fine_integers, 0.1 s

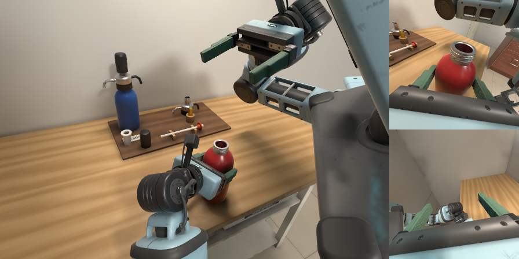R 374 -73 386, 50 81 -30, 85 -53 -2, 110. L 372 -115 111, -26 -90 -35, -96 27 0, 80. Base. Camera 297 292 504, 28 -77 -58, -92 -38 6
37417,-7276,38558,-18887,-10265,-13603,11000,37248,-11525,11112,12226,-16235,8468,8048,0,0,0

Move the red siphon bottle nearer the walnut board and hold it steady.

37418,-7275,38559,-18888,-10265,-13602,11000,37252,-11516,11061,12224,-16230,8471,7100,-24,-8,0
